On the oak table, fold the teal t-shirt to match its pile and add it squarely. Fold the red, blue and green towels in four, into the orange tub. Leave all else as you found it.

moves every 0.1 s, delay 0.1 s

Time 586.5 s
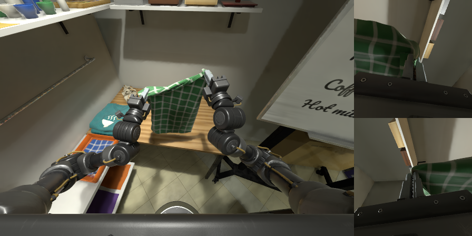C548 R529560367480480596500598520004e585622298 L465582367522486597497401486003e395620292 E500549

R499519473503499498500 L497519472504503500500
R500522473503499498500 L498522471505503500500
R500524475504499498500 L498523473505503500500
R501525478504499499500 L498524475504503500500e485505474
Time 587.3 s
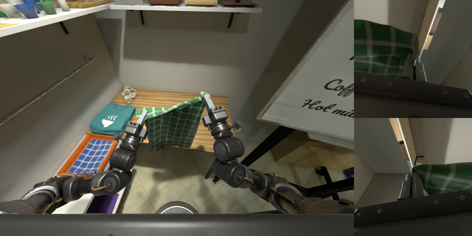C548 R529577349476474593504596528004e593634275 L464599348528477593496403477003e386627272 E500549

R501524488e512505477 L500525484
R501525490502500500500e513503478 L500526488501500500500
R501529492500500500500e512502480 L500529492499500500500
R502536495496501501500e510503481 L500536497496500501500
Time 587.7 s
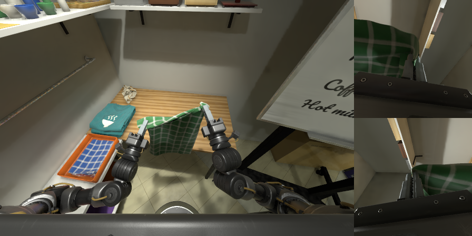C548 R528587344476472593504595530004e597636266 L464608342528476593496403476003e385629265 E500549

R502541497493501501500 L499540500493500501500
R502544497491501501500 L499543501491500501500
R501543497491500501500 L499543501490500501500
R501544498491500502500 L500543501490500502500
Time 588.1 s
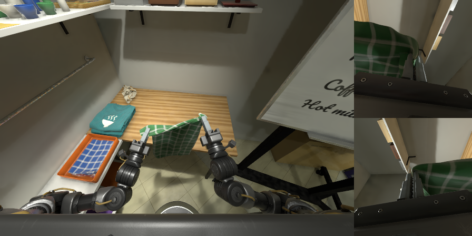C548 R529603342476479595503597522004e600637259 L464623341528484595497401484003e386631261 E500549

R502544499491501502500 L500542502490500502500
R502546500490501501500e504500493 L500543502490500502500e502502500
R501545500490500501500 L499543502490500501500
R501544501490500501500 L500544503489500501500
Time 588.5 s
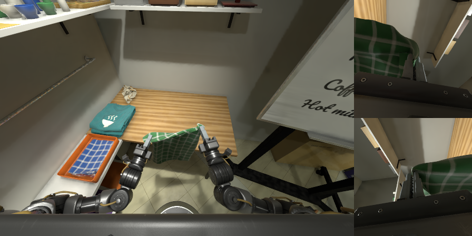C548 R529620341477491597501600510004e602637254 L464640342528497596500400497003e387632260 E500549

R501545501489500501500 L500545504488500502500
R501545502489500501500 L500544504487500502500
R501545503489501501500 L499544505487500502500
R501544504489501502500 L500544507487500502500e504500508
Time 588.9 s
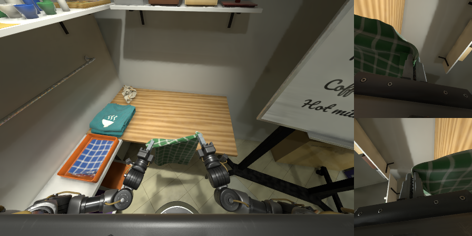C548 R529638342476504597499600496004e603637252 L464658343528512595501401512003e388633259 E500549

R502543504488500502500 L500543508487500502500e505500511
R503542505488500501500 L501540510486500502500
R503538508488500501500 L501534513487500502500
R503531514489500501500e503496515 L502526516490500502500
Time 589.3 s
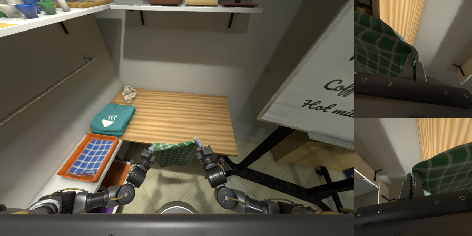C548 R530656344476518595497598480004e603637252 L464675346528529592504404529003e391633263 E500549

R504524520491500501500 L502520519492500502500
R505519524492500501500 L503516522493500501500
R506516526493500501500 L503513524494500501500
R506514527494500501500 L504511523495500501500
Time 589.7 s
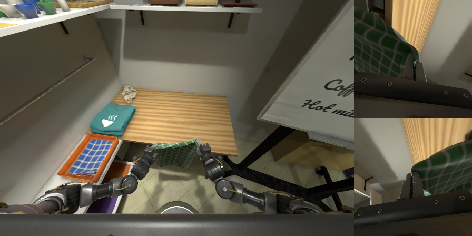C548 R531666351476530592495595468004e603636259 L465684354527540588506408540003e393633269 E500549

R505512525494500500500 L504508521496500501500
R504507520495500500500 L503505517496500500500
R503504513 L501503511
R502502506 L500501505
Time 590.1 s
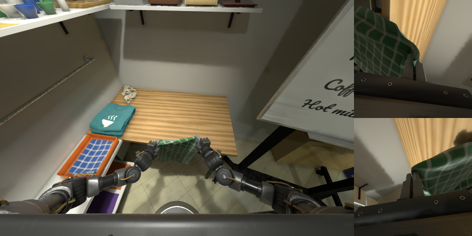C548 R533671361476537590494592461004e603633266 L467687362526545585506411545003e397632274 E500549

hold
hold
hold
L500500500
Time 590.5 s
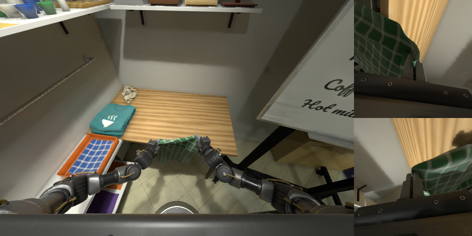C548 R534672362476537590494592460004e604633267 L467688364526546585506411546003e397632276 E500549

hold
hold
hold
hold
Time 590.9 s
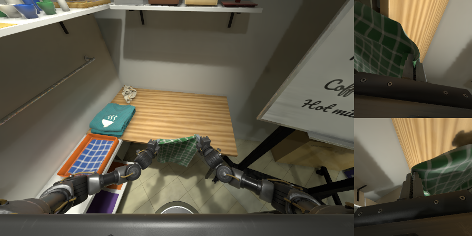C548 R534672362476537589494592460004e604633267 L467688364526546585506411546003e397632275 E500549

hold
hold
hold
hold
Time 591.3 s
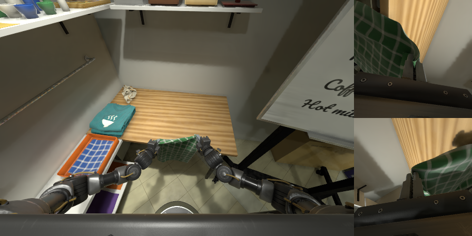C548 R534672362476537590494592460004e604633267 L467688364526546585506411546003e397632276 E500549

hold
hold
hold
hold
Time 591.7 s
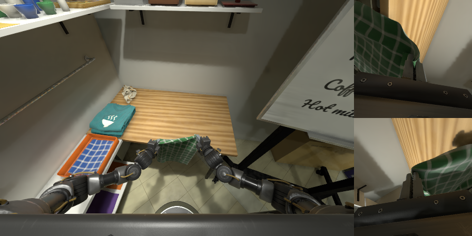C548 R534672362476537590494592460004e604633267 L467688364526546585506411546003e397632276 E500549

hold
hold
hold
hold
